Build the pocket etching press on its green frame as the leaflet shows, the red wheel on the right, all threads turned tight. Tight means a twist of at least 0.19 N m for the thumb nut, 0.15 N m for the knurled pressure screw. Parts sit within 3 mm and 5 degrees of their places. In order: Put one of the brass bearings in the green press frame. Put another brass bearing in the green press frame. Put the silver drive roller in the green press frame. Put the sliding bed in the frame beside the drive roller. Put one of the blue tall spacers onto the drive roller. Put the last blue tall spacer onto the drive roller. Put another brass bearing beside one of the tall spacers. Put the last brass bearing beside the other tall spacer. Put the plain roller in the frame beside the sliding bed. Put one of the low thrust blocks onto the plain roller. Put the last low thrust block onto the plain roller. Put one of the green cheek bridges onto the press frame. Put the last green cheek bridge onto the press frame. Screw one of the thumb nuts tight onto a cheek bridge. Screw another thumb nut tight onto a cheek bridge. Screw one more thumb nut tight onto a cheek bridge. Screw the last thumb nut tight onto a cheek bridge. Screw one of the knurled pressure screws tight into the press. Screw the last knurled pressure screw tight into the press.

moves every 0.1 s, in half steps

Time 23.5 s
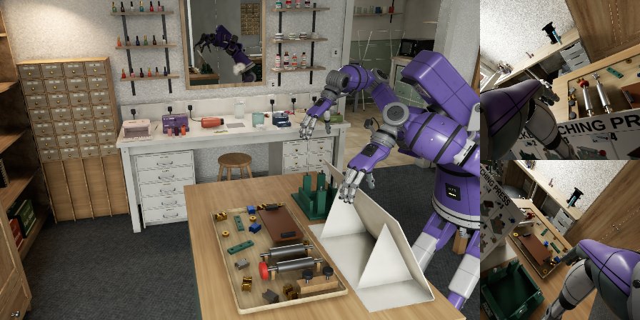C522 R574612582500600500417500445096t515488623i521606624m504606625r487607622e647575647 L580617472500600500583500556096t515512623i521394624m504394625r487393622e660595446

hold
R500486500 L500486500
R500462500 L500462500
R506440491 L513438493500498500500
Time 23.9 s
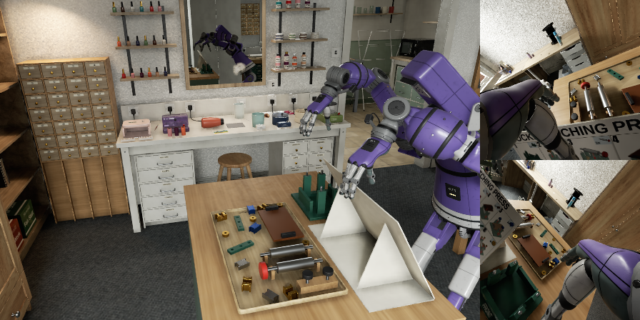C522 R574608582500600500417500445096t515488623i521606624m504606625r487607622e647574647 L580614472500600500583500556096t515512623i521394624m504394625r487393622e660593447

R515426474 L531426482
R529430449 L556440464500494500500
R540448427e490462469 L580468451500490500500e567476456
R549462410e480468469 L594484440500490500500e587480446
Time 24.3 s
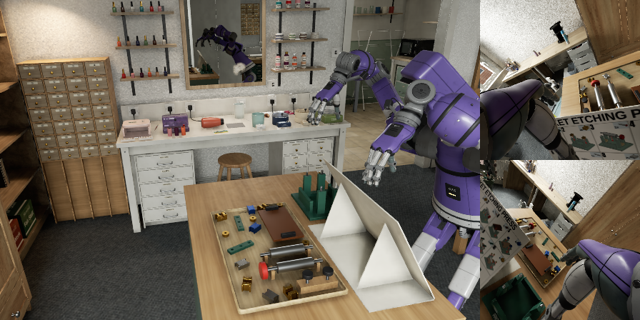C522 R581593570500600500417500445096t515488623i521606624m504606625r487607622e646566641 L594602464500600500580501560096t515512623i521394624m504394625r487393622e668587442

R553470408e469474469 L596492440500490500500e596482448
R551474410e472468463 L596494442502490498500e597488454
R548476415e473468458 L596494442502490498500e592500461
R539480431e472476465 L594494442500490498500e587510466
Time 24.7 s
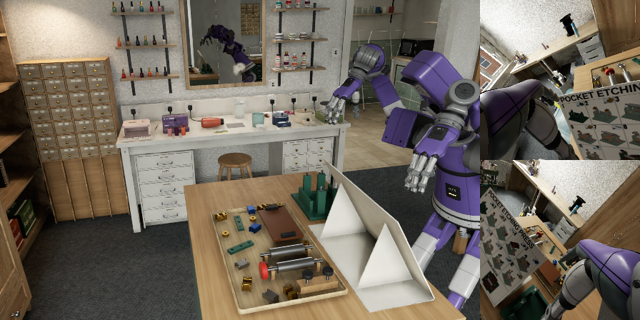C522 R592588551500600501417500445096t515488623i521606624m504606625r487607622e640559633 L615600451500600500575500566096t515512623i521394624m504394625r487393622e689585432

R528486447e476486472 L596492440500488500500
R515492473e485492485 L594492442500488500500
R506496491e493498495 L596494442500490498500
L597492444500490498500
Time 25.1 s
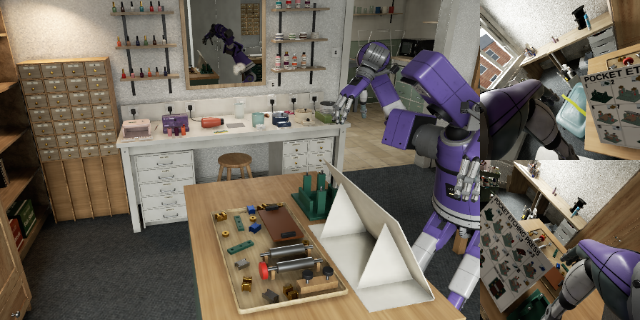C522 R595586545500600500417500445096t515488623i521606624m504606625r487607622e637557629 L636599438499600500570501572096t515512623i521394624m504394625r487393622e709589426

L595492444502490498500
L594492442502490498500
L592494443500490498500
L592494443500490500500
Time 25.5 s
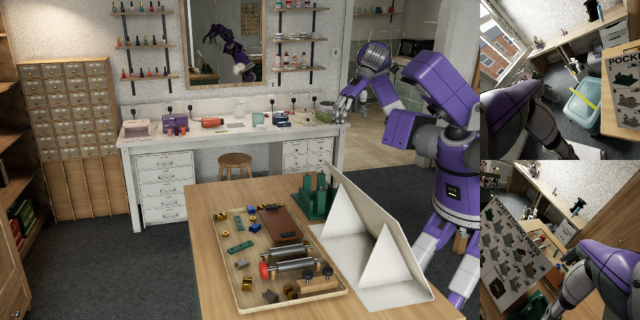C522 R594586545500600500417500445096t515488623i521606624m504606625r487607622e637557629 L656597426499600500564500577096t515512623i521394624m504394625r487393622e726595426

L589494445500490500500
L574494454500490498500
L554496467
L531498480500496498500
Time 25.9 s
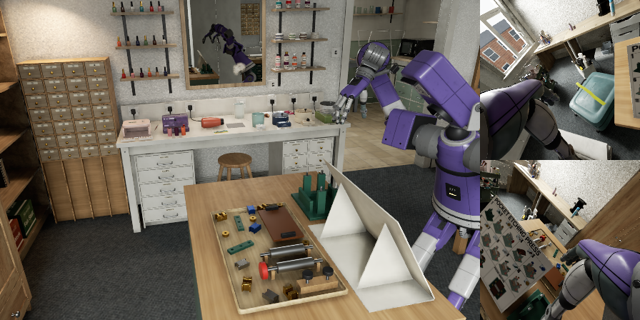C522 R595586545500600500417500445096t515488623i521606624m504606625r487607622e637557629 L671596417500600500560500580096t515512623i521394624m504394625r487393622e738600428

L511500492
hold
hold
hold
B500498499
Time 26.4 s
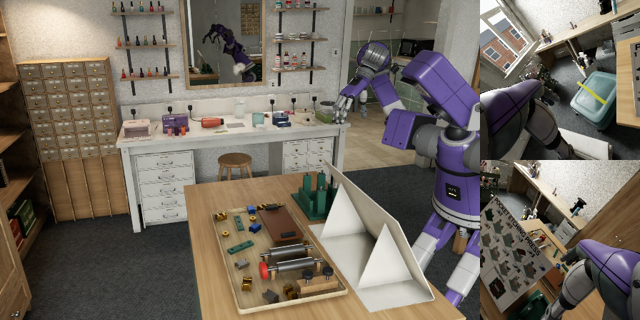C522 R594586545500600500417500445096t515488623i521606624m504606625r487607622e637557629 L672596416500600500559500581096t515512623i521394624m504394625r487393622e739601428

B499496498
B498493497
B497490496
B497487494
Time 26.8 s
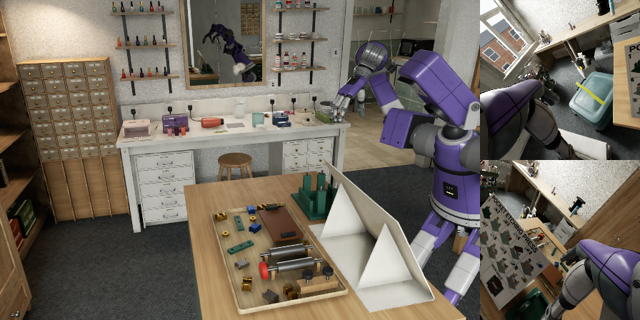C522 R593586550500600500416500446096t515488623i521606624m504606625r487607622e636557632 L669596420500600500560500580096t515512623i521394624m504394625r487393622e737601430

B496484493
B495482492
B494480491
B494477489
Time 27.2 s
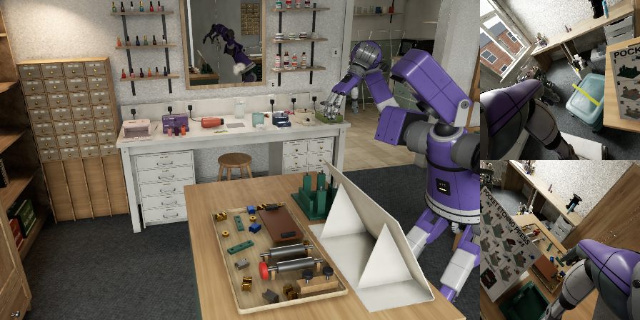C522 R591586561500600500415500448096t515488623i521606624m504606625r487607622e636557641 L663596429500600500562500578096t515512623i521394624m504394625r487393622e731601437

B494475488
B493473488
B492470487
B491468486
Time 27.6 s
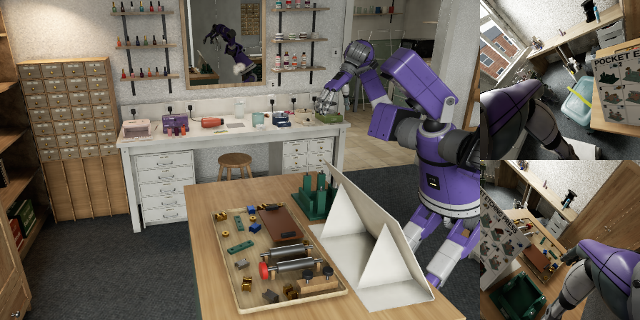C522 R587586577500600500413500451096t515488623i521606624m504606625r487607622e635557655 L654596442500600500565500576096t515512623i521394624m504394625r487393622e723601447

B491467484
B491466484
B490464484
L500500500 B490463483
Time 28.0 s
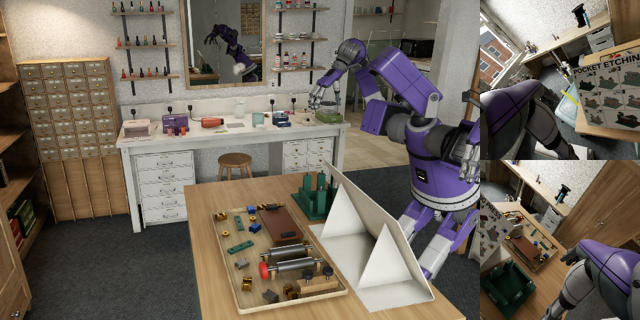C522 R583586597500600500410500455096t515488623i521606624m504606625r487607622e636557673 L644596460500600500569500573096t515512623i521394624m504394625r487393622e713601461

B490462483
B490461483
B489460482
B489461481
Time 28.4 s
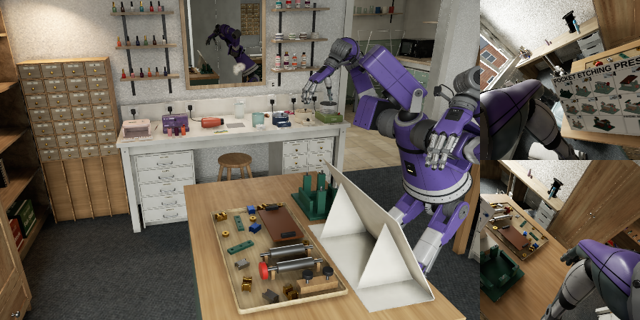C522 R581586621500600500408500460096t515488623i521606624m504606625r487607622e637557693 L634596480500600500573500569096t515512623i521394624m504394625r487393622e703601477

B489460481
B489460482
B489461483
B489462483
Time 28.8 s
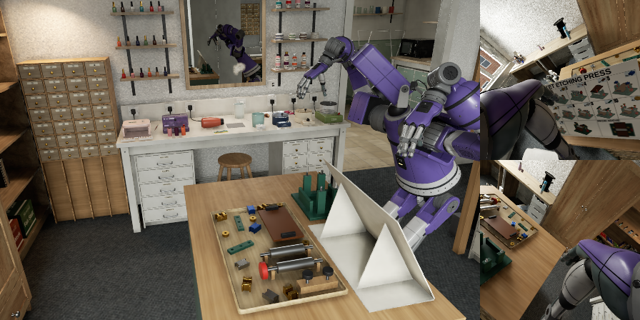C522 R579586644500600500406500465096t515488623i521606624m504606625r487607622e639557713 L624596501500600500576500565096t515512623i521394624m504394625r487393622e694601495

B490462483
B490462483
B490464483
B491465484
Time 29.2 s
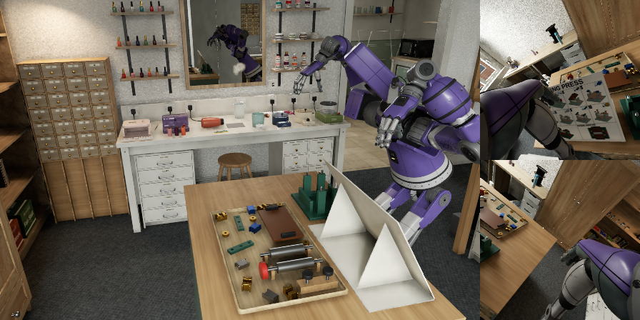C522 R579586664500600500405500470096t515488623i521606624m504606625r487607622e643557733 L618596519500600500579500561096t515512623i521394624m504394625r487393622e685601511

B491466485
B491468485
B492470486
B493472487
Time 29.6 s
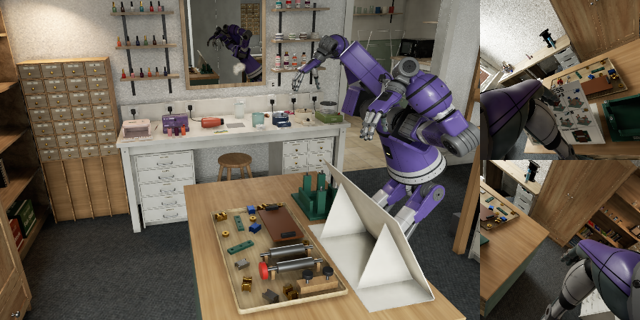C522 R580586686500600500403500474096t515488623i521606624m504606625r487607622e646557749 L611596539500600500582500557096t515512623i521394624m504394625r487393622e679601526

B493474488
B493476489
B494478490
B495481491
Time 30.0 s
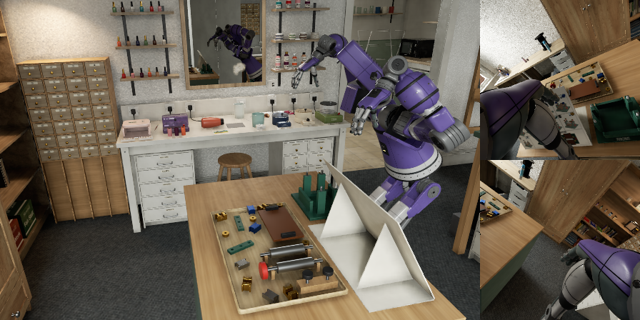C522 R581586700500600500403500478096t515488623i521606624m504606625r487607622e649557761 L608596552500600500584500555096t515512623i521394624m504394625r487393622e675601537

B496484493
B497486494
B497488495
B498491496
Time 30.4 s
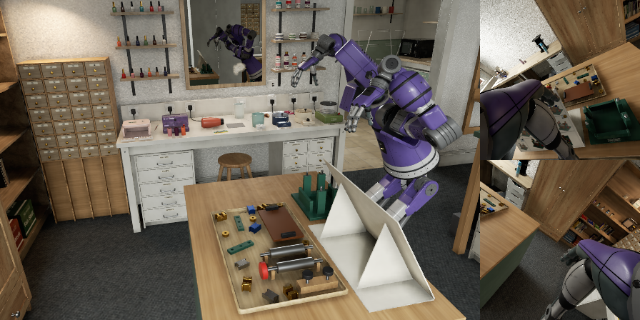C522 R582586707500600500402500479096t515488623i521606624m504606625r487607622e651557769 L605596559500600500585500553096t515512623i521394624m504394625r487393622e672601544

B498494497
hold
B500499501
B500498504
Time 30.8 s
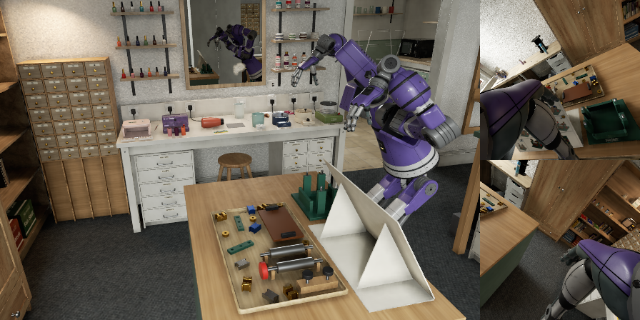C522 R582586708500600500402500480096t515488623i521606624m504606625r487607622e652557770 L605596560500600500585500553096t515512623i521394624m504394625r487393622e672601546

B500495507
B500493510
B500491513
B500488516
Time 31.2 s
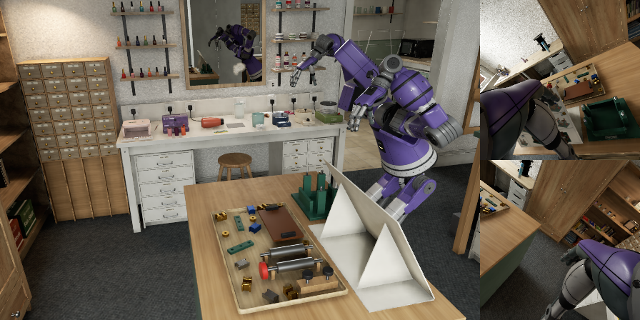C522 R580586708500600500403500477096t515488623i521606624m504606625r487607622e649557772 L608596560500600500583500555096t515512623i521394624m504394625r487393622e675601548

B500486520
B501484523
B501482526
B501479529
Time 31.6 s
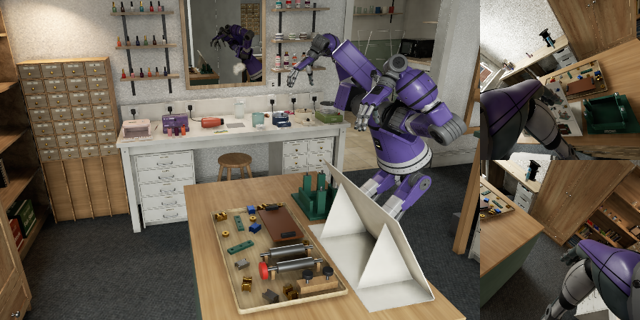C522 R576586707500600500405500469096t515488623i521606624m504606625r487607622e640557776 L615596562500600500579500562096t515512623i521394624m504394625r487393622e682601554

B500478532
B500476535
B501474538
B501473540
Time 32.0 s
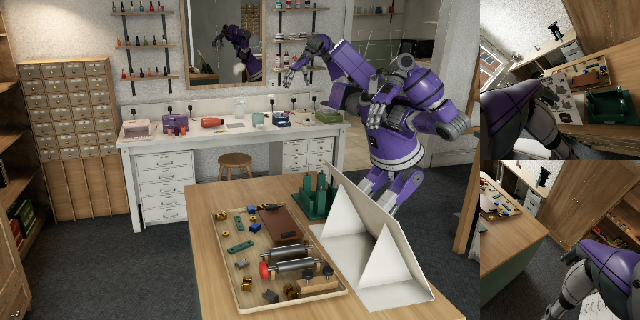C522 R571586706500600500408500460096t515488623i521606624m504606625r487607622e627557781 L624596566500600500573500569096t515512623i521394624m504394625r487393622e692601565

B501471542
B501469544
B502467547
B502466550
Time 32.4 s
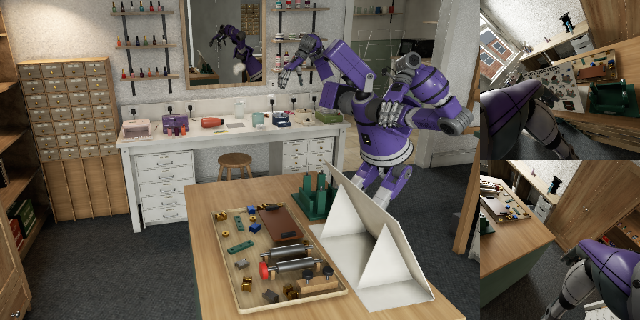C522 R563586703500600500415500447096t515488623i521606624m504606625r487607622e610557785 L637596572500600500561500579096t515512623i521394624m504394625r487393622e703601580

B502465550
B502464553
B502463554
B502462556
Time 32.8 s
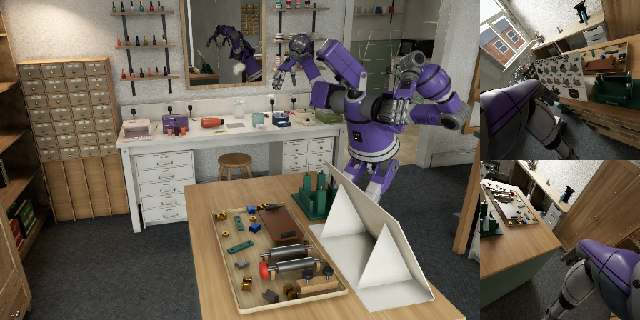C522 R556586699500600500425500434096t515488623i521606624m504606625r487607622e589557787 L649596581500600500548500588096t515512623i521394624m504394625r487393622e713601598

B502461557
B502461556
B502460557
B502459559
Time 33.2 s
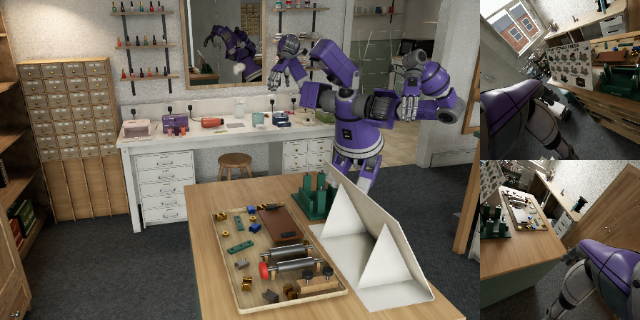C522 R548586692500600500437500422096t515488623i521606624m504606625r487607622e566557785 L661596593500600500532500595096t515512623i521394624m504394625r487393622e720601621

B502459560
B502460558
B502460558
B502460558
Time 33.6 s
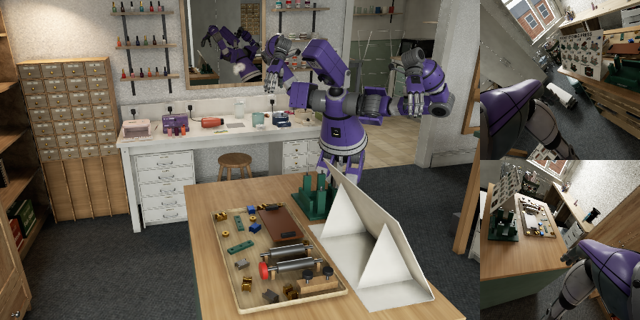C522 R542586685500600500452500412096t515488623i521606624m504606625r487607622e543557779 L670596607500600500515500599096t515512623i521394624m504394625r487393622e724601645

B502461557
B502461557
B502461556
B502462555
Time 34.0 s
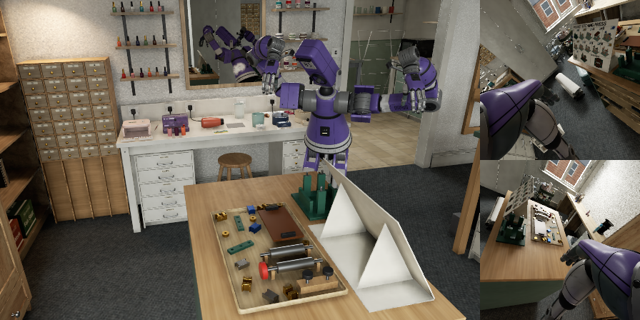C522 R537586677500600500468500405096t515488623i521606624m504606625r487607622e522557770 L677596622500600500498500600096t515512623i521394624m504394625r487393622e723601669

B502463554
B502464553
B502465551
B501466549
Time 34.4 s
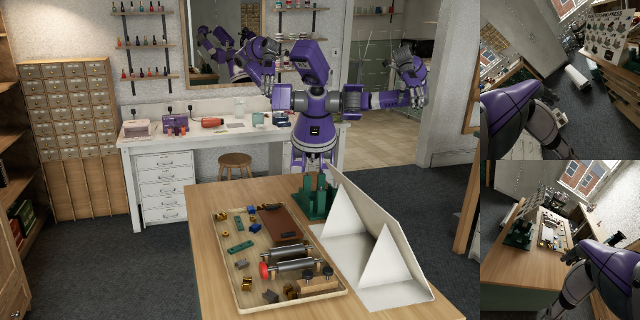C522 R534586668500600500483500401096t515488623i521606624m504606625r487607622e504557758 L681596636500600500482500598096t515512623i521394624m504394625r487393622e719601690

B501467548
B501468546
B501470543
B501472541
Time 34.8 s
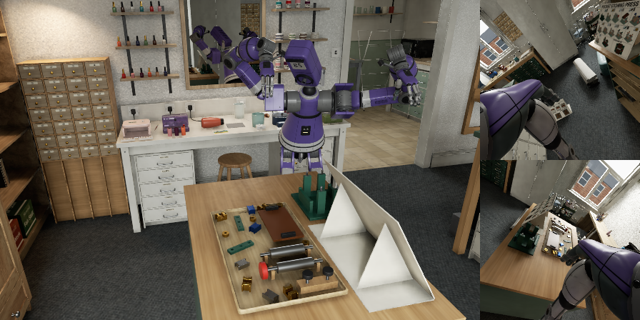C522 R532586661500600500497500400096t515488623i521606624m504606625r487607622e490557745 L682596649500600500469500595096t515512623i521394624m504394625r487393622e713601709

B501474538
B501475535
B501477533
B501480530
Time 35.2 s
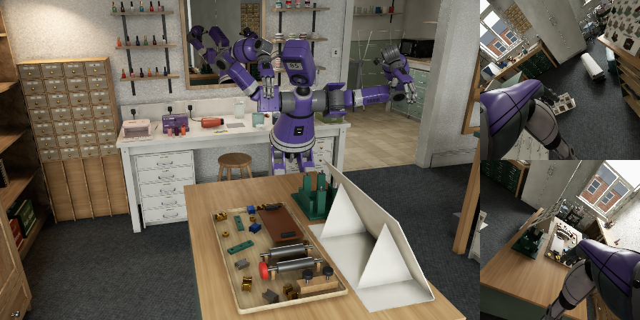C522 R531586655500600500507500400096t515488623i521606624m504606625r487607622e481557734 L682596659500600500459500591096t515512623i521394624m504394625r487393622e706601722

B500482527
B500483524
B500485521
B500488517
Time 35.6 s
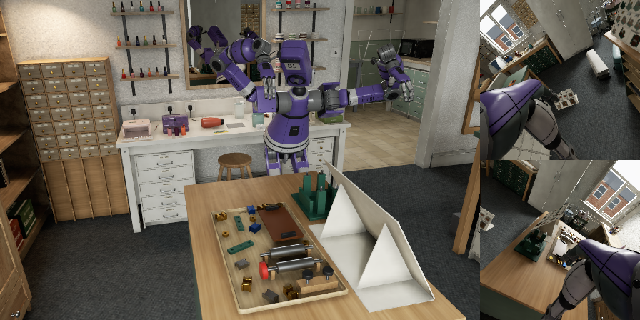C522 R532586652500600500514500401096t515488623i521606624m504606625r487607622e475557726 L681596666500600500452500588096t515512623i521394624m504394625r487393622e700601731

B500490514
B500493511
B500495508
B500497505
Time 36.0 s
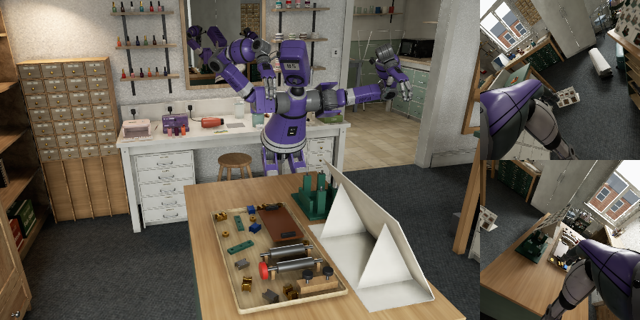C522 R532586650500600500517500402096t515488623i521606624m504606625r487607622e472557722 L681596669500600500450500587096t515512623i521394624m504394625r487393622e698601735

hold
B500498500
B500496499
B500494500
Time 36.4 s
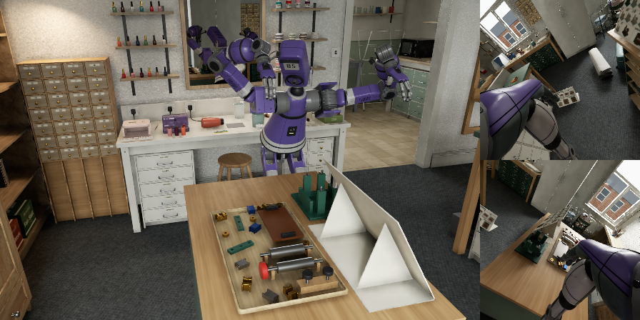C522 R531586650500600500517500402096t515488623i521606624m504606625r487607622e472557722 L680596669500600500450500586096t515512623i521394624m504394625r487393622e697601735

B500492500
B500489500
B500487500
B500485500
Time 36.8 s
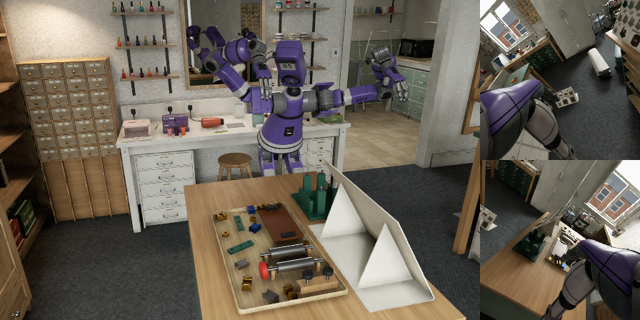C522 R526586649500600500517500402096t515488623i521606624m504606625r487607622e467557721 L675596668500600500450500586096t515512623i521394624m504394625r487393622e692601734

B500483500
B500481500
B500479500
B500477500
